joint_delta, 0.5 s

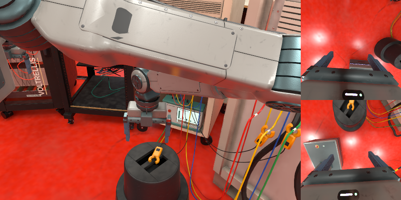R joints -39 78 133 55 -70 46, 280 -415 761, 0 0 -100, 0 -100 0, 110. L joints 44 0 60 0 -104 0, 724 240 760, 0 0 -100, 0 -100 0, 110. Torso joints 685. Camera -288 -449 1258, 85 4 -53, 5 -100 1

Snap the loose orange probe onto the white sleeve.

R513471497494476482500 L499500496500505500500 T448
